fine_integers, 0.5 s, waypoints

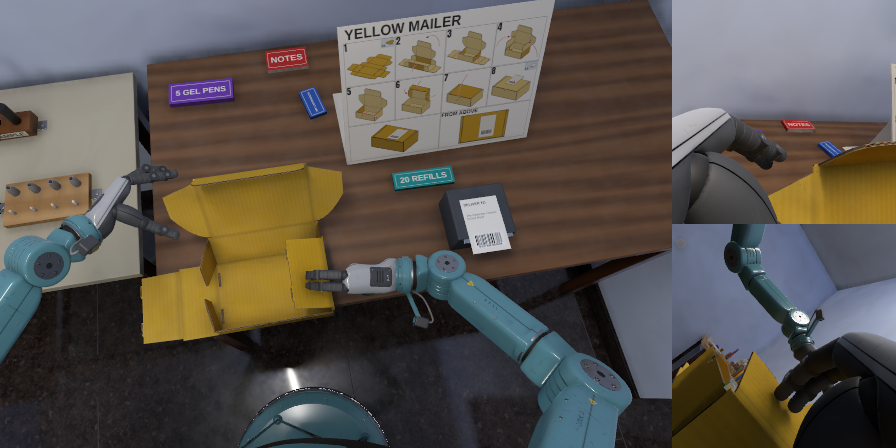R 402 -108 862, 24 72 -65, 1 67 74, 55, tips 15 12 124, 21 82 125, 4 82 125. L 568 138 965, 1 -81 -58, -100 1 -4, 96, tips 15 12 123, 21 -101 126, 4 -106 125. Base. Camera 209 -88 1736, 33 -7 -94, -17 -99 1
40246,-10840,86224,1524,26668,11790,5490,1519,1185,12407,2116,8168,12527,389,8181,12513,56769,13794,96471,16292,-16832,8759,9600,1484,1192,12307,2118,-10126,12563,413,-10630,12534,0,0,0

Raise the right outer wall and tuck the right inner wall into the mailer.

40274,-10903,85994,1531,26650,11713,5200,1526,1196,12409,2159,7629,12529,385,8164,12511,55531,6808,94398,16330,-16875,8746,9579,1495,1152,12374,2137,-10546,12380,414,-10700,12557,-2,-4,1
